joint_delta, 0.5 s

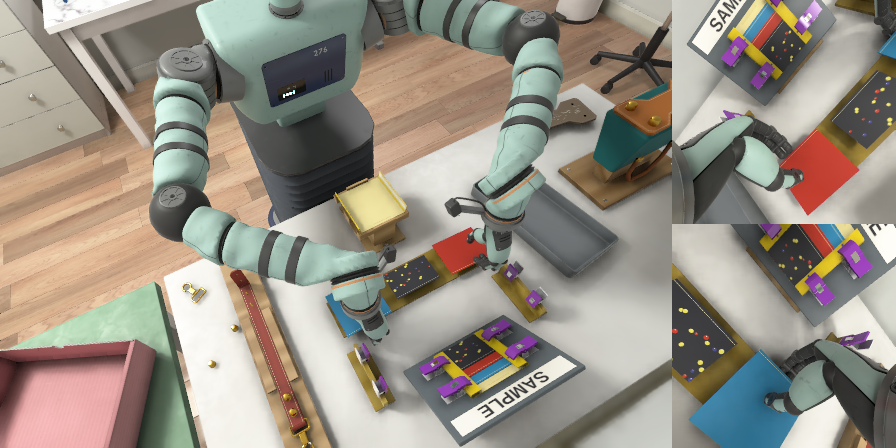R joints 93 42 -79 72 111 -90 75, 600 -120 27, -50 -2 -87, 87 3 -50, 25, tips 13 21 105, 18 58 105, 3 58 105. L joints 102 46 -87 75 119 -88 75, 596 123 67, -50 2 -87, -87 3 50, 25, tips 12 -20 105, 18 -58 105, 4 -58 105. Torso joints 158. Base. Camera 833 -218 735, -53 17 -83, 44 89 -10

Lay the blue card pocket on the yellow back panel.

R502502500502503498502490t500506500i500496500m500495500 L500500500500500500500501t501500499i500500500m500500500 B500500500
